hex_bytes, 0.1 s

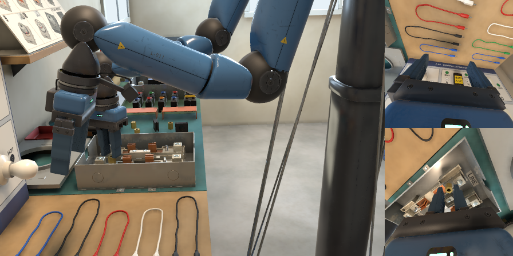R -227 396 914, 0 100 0, -89 0 45, 25. L -229 273 618, -24 97 -5, 2 -5 -100, 94. Base. Camera 475, -1 35 94, 100 3 0

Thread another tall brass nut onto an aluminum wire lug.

78A8097A87FE802712A89800800800800800800000800800800
